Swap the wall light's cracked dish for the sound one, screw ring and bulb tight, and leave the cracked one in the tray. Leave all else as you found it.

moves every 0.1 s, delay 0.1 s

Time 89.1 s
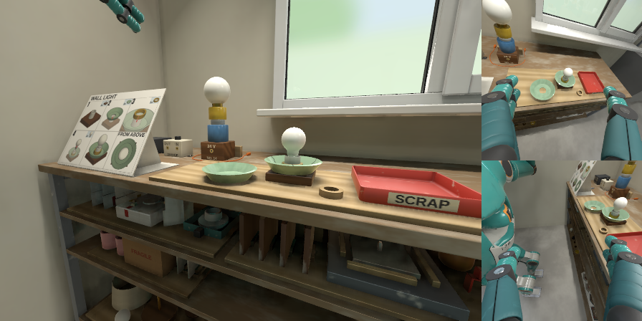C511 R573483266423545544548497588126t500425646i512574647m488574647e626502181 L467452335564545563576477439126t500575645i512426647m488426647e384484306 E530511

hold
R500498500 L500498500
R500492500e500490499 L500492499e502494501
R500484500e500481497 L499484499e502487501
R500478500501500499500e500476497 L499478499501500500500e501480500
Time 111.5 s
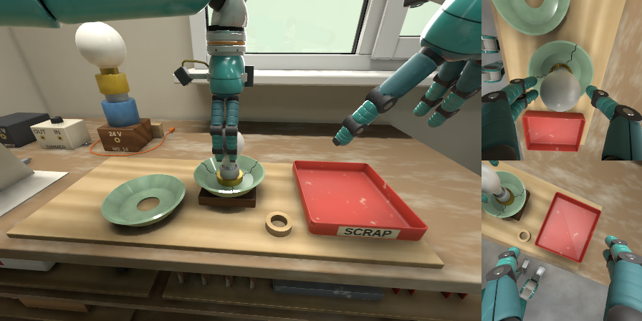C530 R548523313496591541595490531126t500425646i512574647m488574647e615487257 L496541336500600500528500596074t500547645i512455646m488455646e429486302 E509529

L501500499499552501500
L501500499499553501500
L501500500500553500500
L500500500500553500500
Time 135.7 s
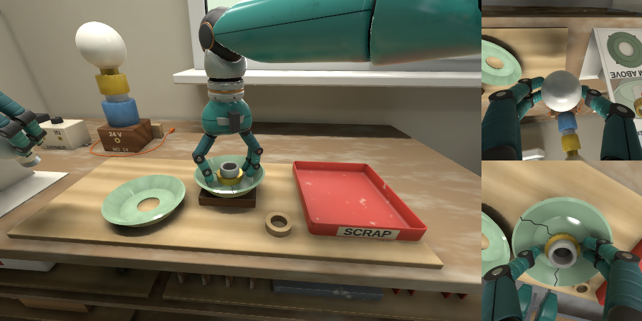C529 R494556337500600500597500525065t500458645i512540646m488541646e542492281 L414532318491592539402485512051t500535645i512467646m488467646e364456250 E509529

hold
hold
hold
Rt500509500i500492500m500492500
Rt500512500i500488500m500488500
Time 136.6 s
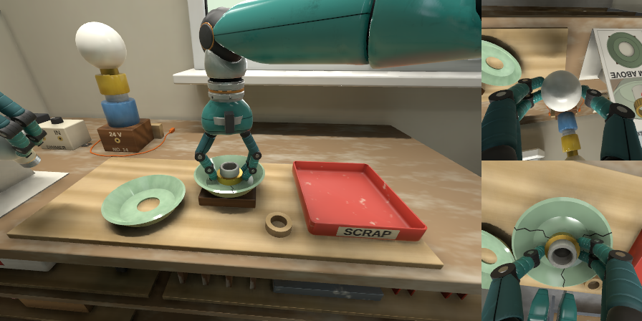C529 R494556337500600500599500515047t500467646i512532647m488532647e542492281 L414532318491592539402485512051t500535645i512467646m488467646e364456250 E509529

Rt500519493i500487496m500488496
Rt500519494i500486496m500487496
R500500500500495500500t500521494i500483496m500484496
R500500500500486500500
R500500500500472500500m500485497
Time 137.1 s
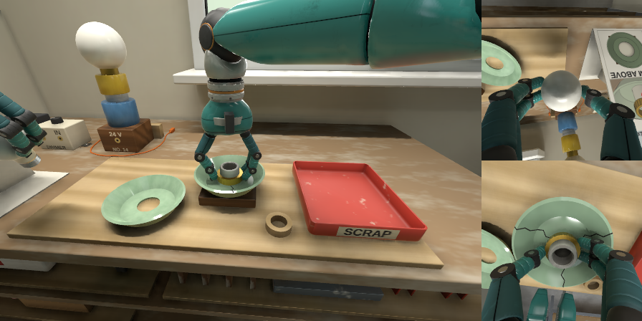C529 R494557337500600500598500521045t500469645i512531646m488531646e542492281 L414532318491592539402485512051t500535645i512467646m488467646e364456250 E509529

R500501500500457500500
R500501500500447500500
R501500500500444500500
R501501500499445500500e502495503
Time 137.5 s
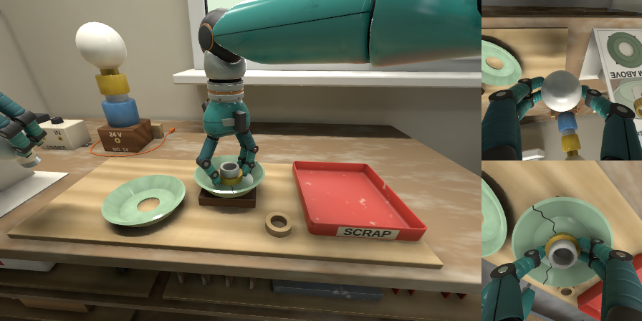C529 R494557337500600500563500578045t500469645i512531646m488531646e543492281 L414532318491592539402485512051t500535645i512467646m488467646e364456250 E509529

R500501500499444500500
R500501500500444500500
R500501500500444500500
R500501500499444500500
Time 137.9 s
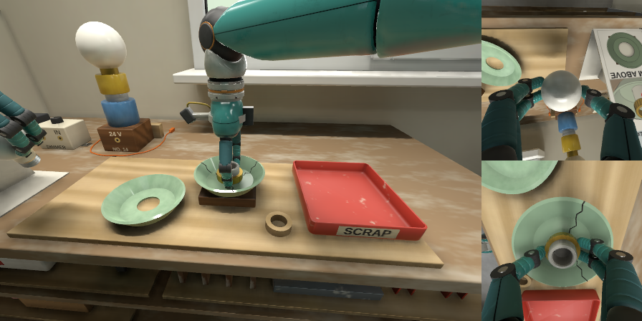C529 R494556337500600501484499599045t500469645i512531646m488530646e544490282 L414532318491592539402485512051t500535645i512467646m488467646e364456250 E509529

R500501500499444500500
R500501500499444500500e500495501
R500501500499444500500
R500501500499445500500
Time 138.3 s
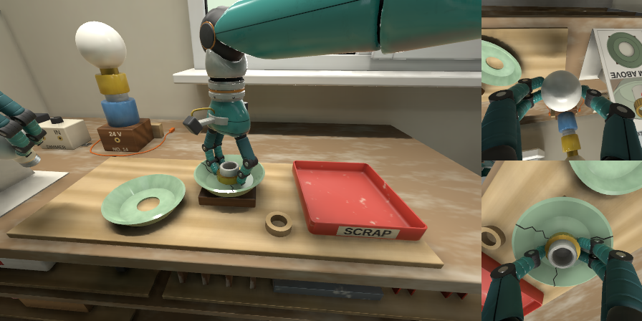C529 R494556337500600500415500552045t500469645i512531646m488530646e544488282 L414532318491592539402485512051t500535645i512467646m488467646e364456250 E509529

R500501500500444500500
R500501500500444500500
R500501500499444500500
R499501500499444500500e497495500
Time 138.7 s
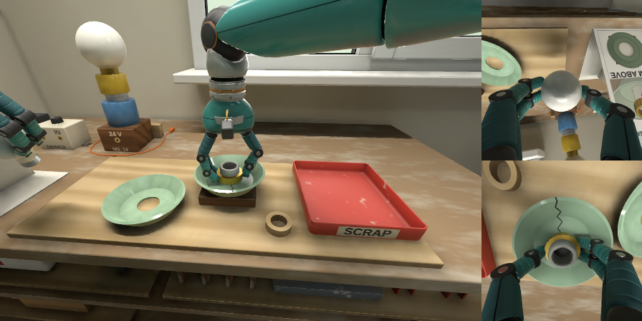C529 R494556337500600500404500471045t500469645i512531646m488531646e544488283 L414532318491592539402485512051t500535645i512467646m488467646e364456250 E509529

R499501500500443500500
R499501500500444500500
R500501500500444500500
R500501500500444500500
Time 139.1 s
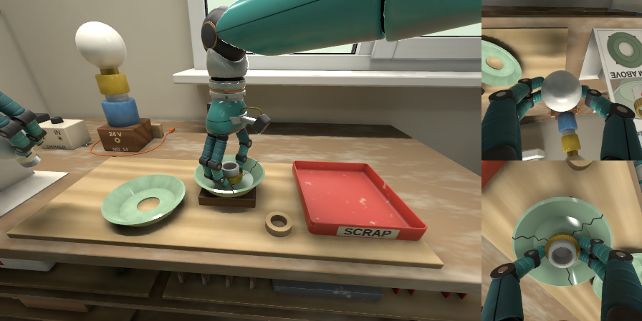C529 R494556338499600500459500409045t500469645i512531646m488530646e544486283 L414532318491592539402485512051t500535645i512467646m488467646e364456250 E509529

R500501499500444500500
R500501499500450499500
R500501500500461499500e497496500
R500501500500475500500
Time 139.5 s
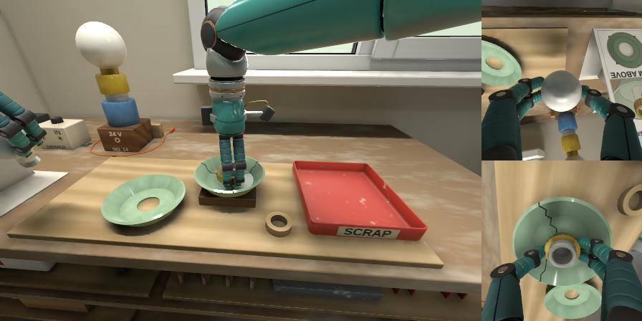C529 R494556338500600500535500406045t500469645i512531646m488530646e543485283 L414532318491592539402485512051t500535645i512467646m488467646e364456250 E509529

R500501500500489500500
hold
hold
Rt500516496i500488498m500489498
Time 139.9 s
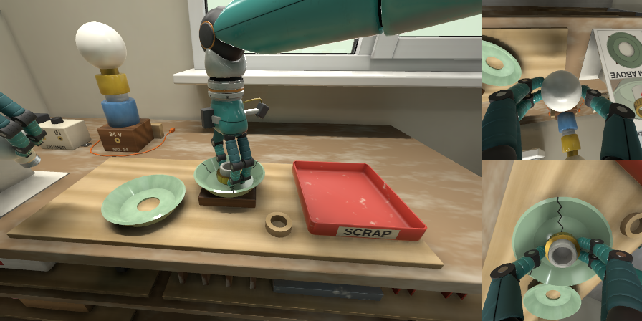C529 R494556338500600500550500413045t500469645i512531646m488530646e543485283 L414532318491592539402485512051t500535645i512467646m488467646e364456250 E509529

R500500500t500505499i500496499m500496499
R500500500500502500500t500499500i500501500m500501500
R500500500500506500500t500498500i500502500m500502500
R500500500500517500500t500497500i500503500m500503500
R500500500500528500500t500496500i500504500m500504500
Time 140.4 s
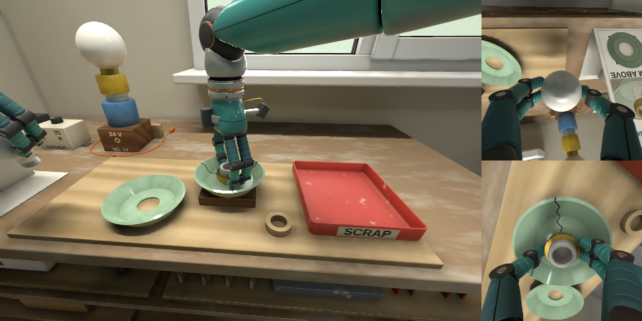C529 R494556338500600500539500408050t500466645i512533646m488533646e543485283 L414532318491592539402485512051t500535645i512467646m488467646e364456250 E509529

R500500500500541500500t500491500i500508500m500508500
R500500500500550500500t500493500
R501499499500554500500e502500501
R501499500500555500500
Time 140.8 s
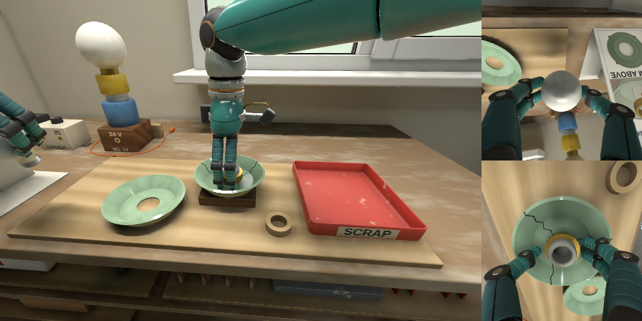C529 R494556337500600500470499405064t500458645i512540646m488540646e543486283 L414532318491592539402485512051t500535645i512467646m488467646e364456250 E509529

R501500500501555500500
R500501499500554500500
R500500499500554500500
R500500500500554500500e500499500
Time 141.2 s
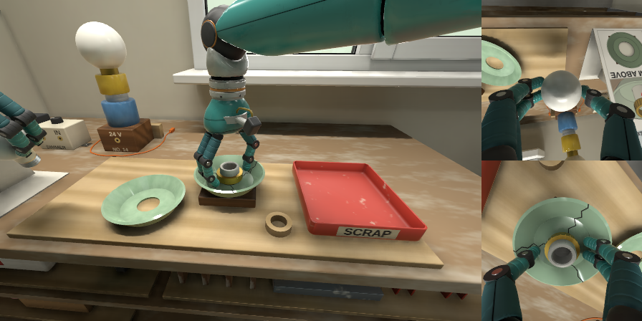C529 R494556337500600500409500458065t500458645i512541646m488540646e544487282 L414532318491592539402485512051t500535645i512467646m488467646e364456250 E509529

R500500500500555500500
R500499500500555500500
R500501499500555500500
R500500500500555499500
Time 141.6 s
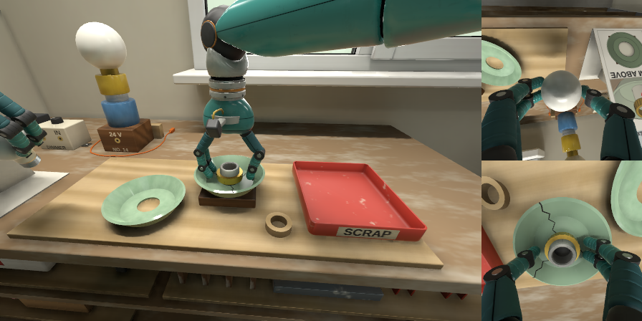C529 R494556337500600500408500539065t500458645i512541646m488541646e544488282 L414532318491592539402485512051t500535645i512467646m488467646e364456250 E509529

R499500499500555500500
R499500499501554500500e501501500
R500500500500554500500
R500499501500554500500
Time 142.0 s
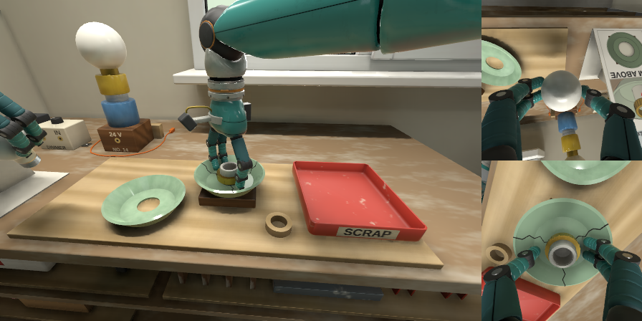C529 R494556337500600500467500594065t500458645i512541646m488541646e544489282 L414532318491592539402485512051t500535645i512467646m488467646e364456250 E509529

R500501500500555500500
R500500500500555500500
R499500500500554500500e500501500
R499500500501554499500 Lt500483496i500516496m500515497
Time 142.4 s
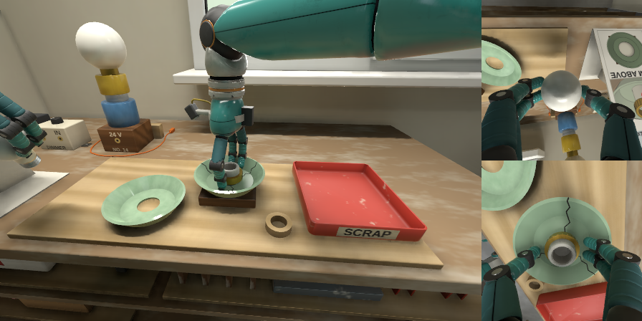C529 R494556337500600500548500588065t500458645i512541646m488541646e543490281 L414532317491592539402485512051t500535645i512467646m488467646e364456250 E509529

R500500500501554499500
R499500500500553500500
R500500500500544500500
R500500500500533500500
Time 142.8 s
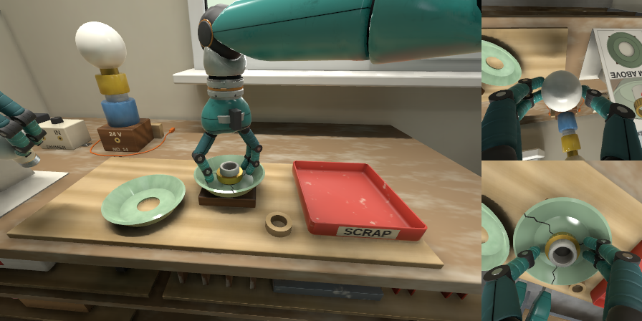C529 R494556337500600500595500530065t500458645i512541646m488541646e542492281 L414532318491592539402485512051t500535645i512467646m488467646e364456250 E509529

R500500500500518500500
hold
hold
Rt500504500i500496500m500496500
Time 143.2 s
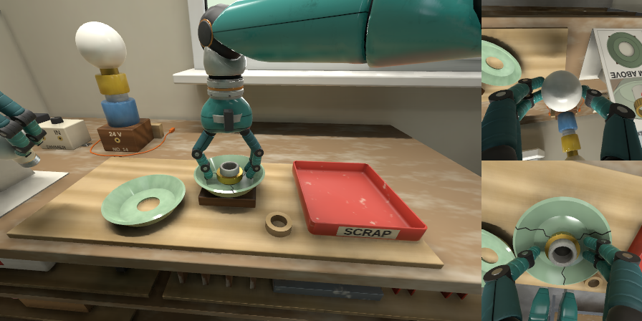C529 R494556337500600499599500515065t500458645i512541646m488540646e542492281 L414532318491592539402485512051t500535645i512467646m488467646e364456250 E509529

Rt500512500i500488500m500488500
Rt500512500
Rt500512500i500488500m500488500
Rt500501500i500499500m500499500
Rt500507498i500495499m500495499
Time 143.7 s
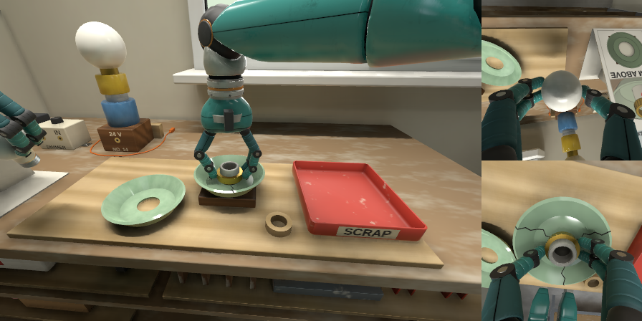C529 R494555337500600500599500515047t500468645i512532647m488532647e542492281 L414532318491592539402485512051t500535645i512467646m488467646e364456250 E509529

Rt500515495i500489497m500490497
Rt500519494i500486496m500486496
R500500500500498500500t500517495
R500500500500490500500t500519495i500484497m500484497
R500500500500480500500e502496502
R500501500500464501500
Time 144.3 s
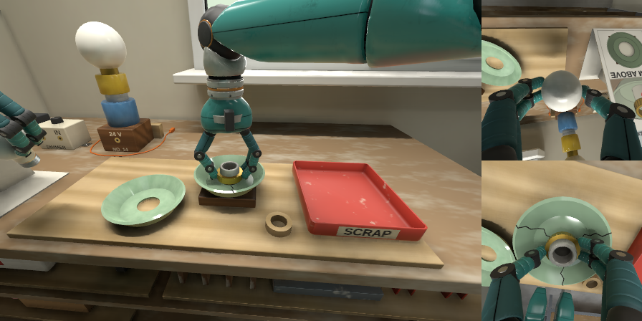C529 R494556337501600500597500525045t500469645i512531646m488531646e542491281 L414532318491592539402485512051t500535645i512467646m488467646e364456250 E509529

R500501500500451501500
R500501500500446500500
R500501500500445500500
R500501500499444500500
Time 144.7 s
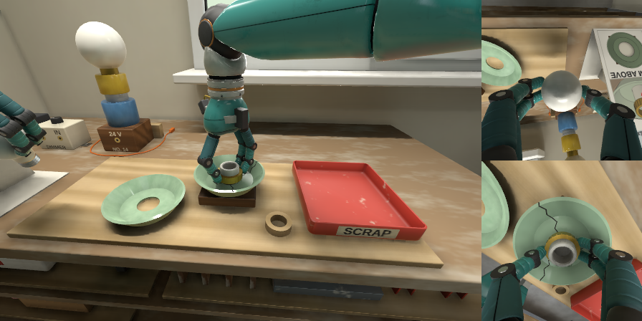C529 R494555337501600500555499583045t500469645i512531646m488531646e543490282 L414532318491592539402485512051t500535645i512467646m488467646e364456250 E509529

R500501500499443500500e500494501
R500501500499443501500
R500501500499444501500
R500501500500445500500
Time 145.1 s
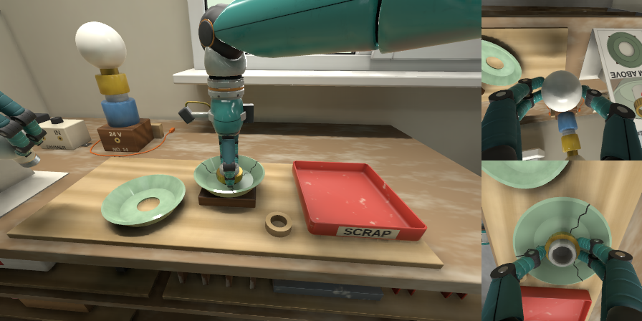C529 R494555337500600500473500596045t500469645i512531646m488530646e544489282 L414532318491592539402485512051t500535645i512467646m488467646e364456250 E509529

R499501500500444500500
R499501500499444500500
R499501500499444500500
R500501500499444500500e498495501
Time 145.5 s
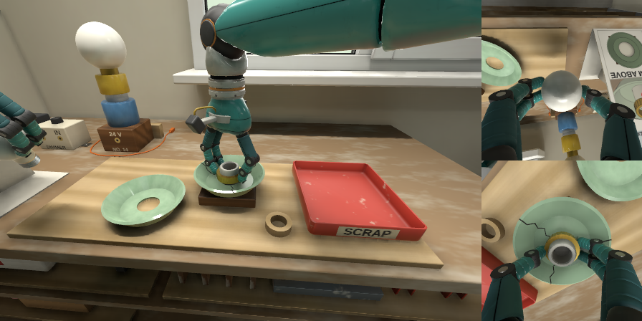C529 R494555337500600500410500543045t500468645i512530646m488530646e544488282 L414532318491592539402485512051t500535645i512467646m488467646e364456250 E509529

R500501500500444500500
R500501500500444500500
R500501500499444500500
R499501500500444499500
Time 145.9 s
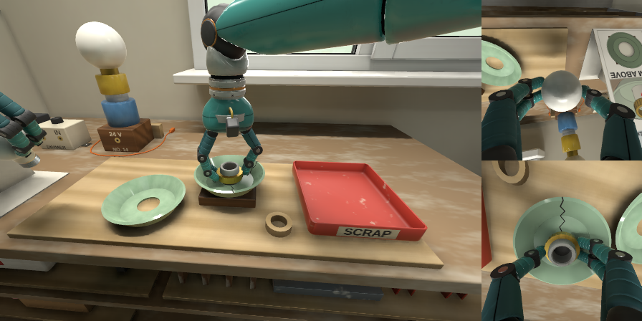C529 R494555338499600500408499461045t500469645i512530646m488530646e544487283 L414532318491592539402485512051t500535645i512467646m488467646e364456250 E509529

R499501500500444499500
R500501500500444500500e499496501
R500501500500445500500
R500501500500444500500
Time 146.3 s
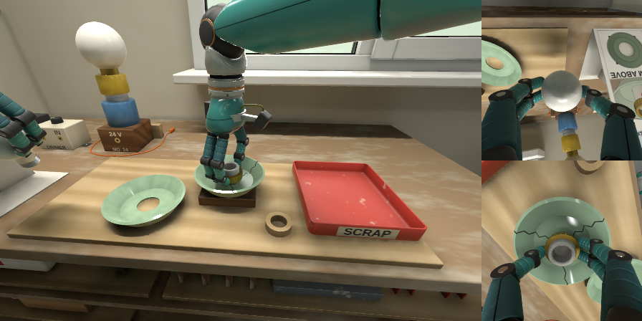C529 R494555338500600500469500405045t500469645i512531646m488530646e543486283 L414532318491592539402485512051t500535645i512467646m488467646e363456250 E509529

R500501500500445500500
R500501500500455500500
R500501500500467500500
R500501500500482500500
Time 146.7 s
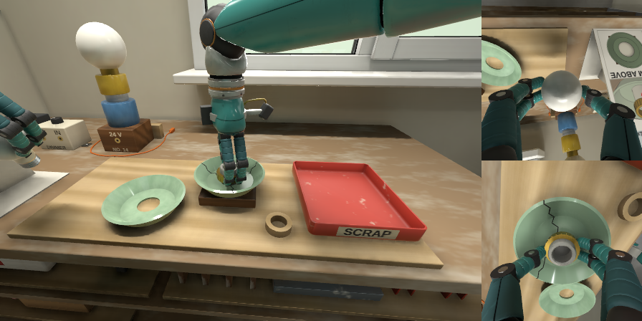C529 R494555338500600500541500409045t500469645i512531646m488530646e543486283 L414532318491592539402485512051t500535645i512467646m488467646e364456250 E509529

hold
hold
Rt500515496i500489497m500489497
R500500500t500505499i500496499m500496499
R500500500500502500500t500499500i500501500m500501500
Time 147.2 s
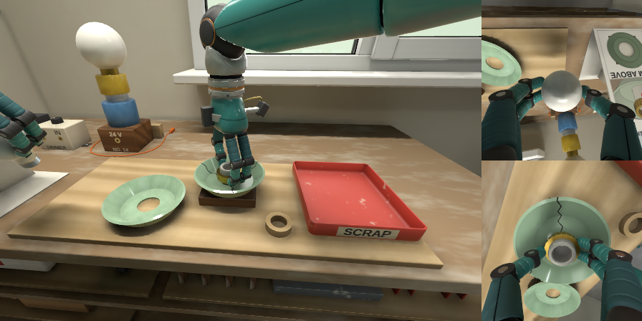C529 R494555338500600500550500413045t500468645i512531646m488530646e544486283 L414532318491592539402485512051t500535645i512467646m488467646e364456250 E509529

R500500500500506500500t500498500i500502500m500502500
R500500500500517500500t500497500i500503500m500503500
R500500500500528499500t500496500i500504500m500504500e499498501
R500500500500540499500t500491500i500509500m500509500
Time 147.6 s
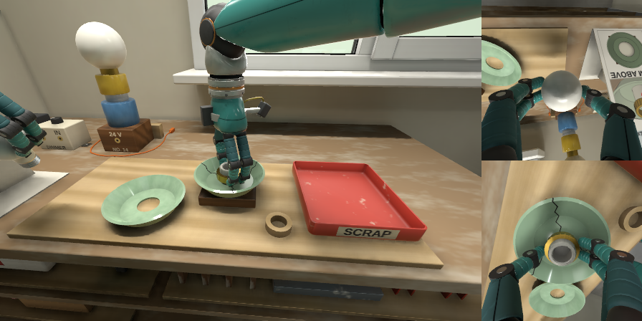C529 R494555337500600500533500406051t500465645i512533646m488533646e543485283 L414532318491592539402485512051t500535645i512467646m488467646e364456250 E509529

R500500501500550500500i500507500
R500500500501554500500t500495500
R500501500501554500500m500502500e500500499
R501500500500555500500
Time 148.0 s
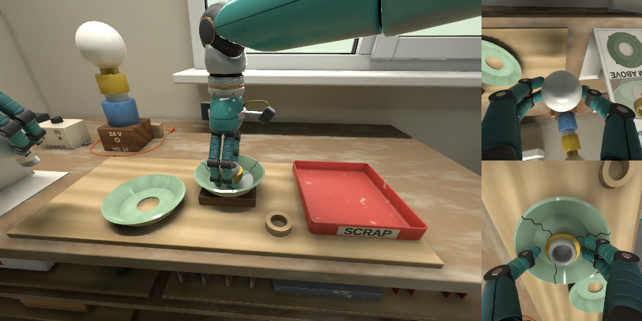C529 R494555337500600500460500408065t500458645i512540646m488541646e544486283 L414532318491592539402485512051t500535645i512467646m488467646e364456250 E509529

R500500500500555500500
R500501499500555500500
R500500500500554500500
R501500500500554500500e502500501
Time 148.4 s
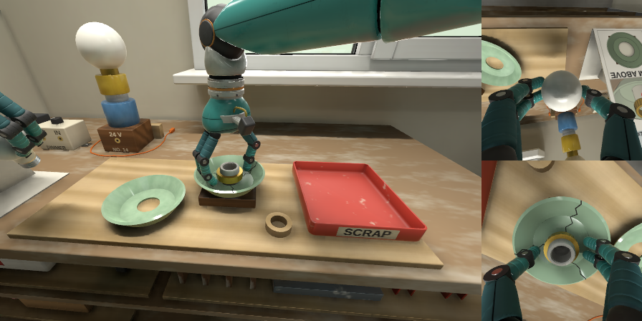C529 R494555338500600500405500468066t500458645i512541646m488541646e543487282 L414532318491592539402485512051t500535645i512467646m488467646e364456250 E509529

R500500499500555500500
R500500500500554500500
R500500499500555500500
R500500499500555499500
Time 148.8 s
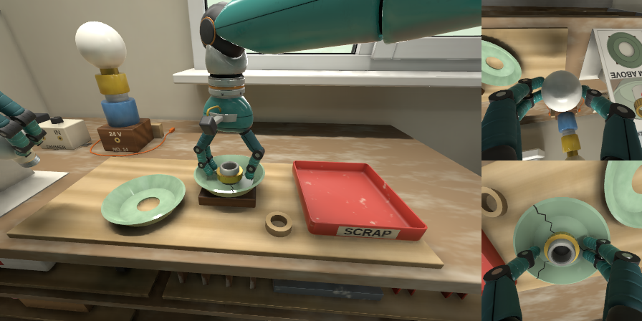C529 R494555337500600500412500548066t500458645i512541646m488541646e544488282 L414532318491592539402485512051t500535645i512467646m488467646e364456250 E509529

R500500500500555500500
R500501500501555500500e501501500
R500500500501555500500
R499499500500554500500
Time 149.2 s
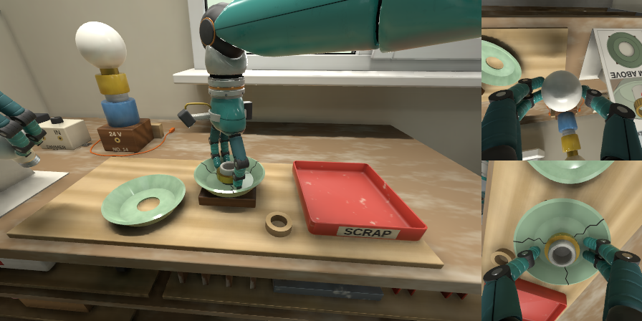C529 R494555337500600500477500597066t500458645i512541646m488541646e544489282 L414532318491592539402485512051t500535645i512467646m488467646e364456250 E509529

R499501500500554500500
R500500500500554500500
R500500500500554500500
R499500500500555500500e499500500
